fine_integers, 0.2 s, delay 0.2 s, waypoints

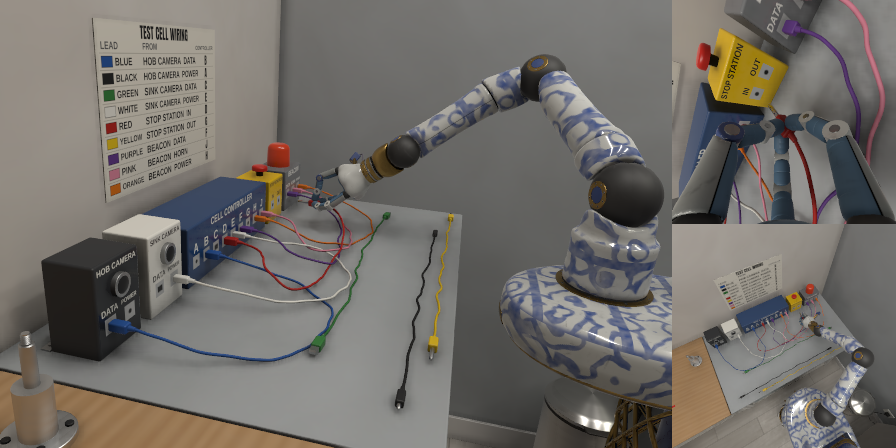R 672 -243 67, 80 -5 -59, -59 3 -80, 6, tips 0 -8 142, 12 3 144, -12 3 143. Base. Camera 317 974 433, 23 -92 -32, -96 -26 7
67215,-24270,6664,-16216,17160,-8711,611,0,-818,14196,1213,325,14358,-1197,333,14343,0,0,0

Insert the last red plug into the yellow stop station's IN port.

69813,-24147,5494,-16647,16453,-8305,2009,0,355,13505,-2392,-771,11358,2305,-763,11340,-2,21,0
